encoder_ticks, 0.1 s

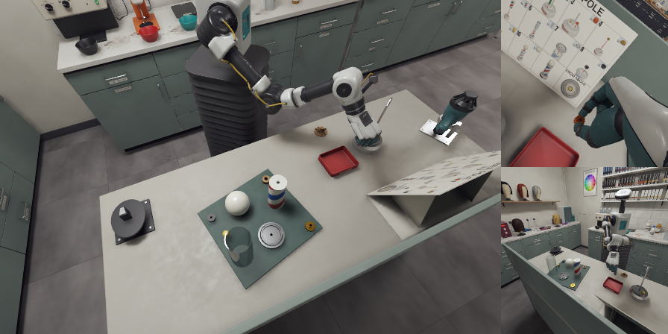R joints 48 11 81 -6 -89 32, 638 -348 189, 12 11 -99, 80 -59 3, 2, tips 15 34 124, 16 57 125, 6 45 63, -10 42 56, -22 42 51. Torso joints 370. Base. Camera 470 -988 841, -22 52 -82, 94 34 -4
2589,2168,2964,1984,1030,2415,2,15,34,124,16,57,125,6,45,63,-10,42,56,-22,42,51,370,0,0,2048

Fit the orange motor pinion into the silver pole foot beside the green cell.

2601,2048,2910,1836,1053,2487,0,17,49,118,18,42,119,6,45,63,-10,42,56,-21,42,51,370,0,0,2048
